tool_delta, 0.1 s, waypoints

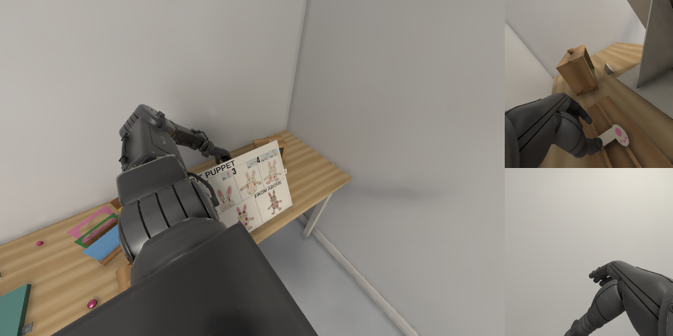R 561 122 -40, 27 21 94, 96 -5 -27, 81, tips 13 -10 103, 18 89 104, 3 90 105, -11 90 102, -24 88 86. L -133 607 598, 14 97 -20, -81 0 -58, 15, tips 13 -20 104, 13 -59 105, 5 -36 62, -8 -34 55, -18 -33 50. Base. Head 56 46. Camera 670, 0 72 69, 100 0 0

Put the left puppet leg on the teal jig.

R500500500500500500500 L497499516501500499501t500500500i500501500m500500500l500500500 B500500500 E499500
